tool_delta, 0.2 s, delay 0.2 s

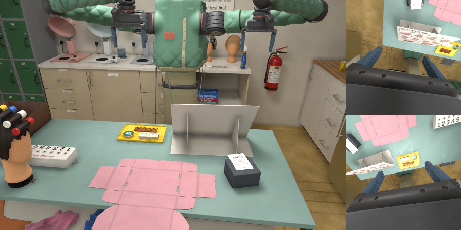R -182 206 1060, 0 100 0, -99 0 13, 110. L 365 236 1110, 0 100 0, -99 0 13, 110. Base. Camera 1638, 0 45 89, 100 0 0

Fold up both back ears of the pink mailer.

R500498500 L500498500 B530584454
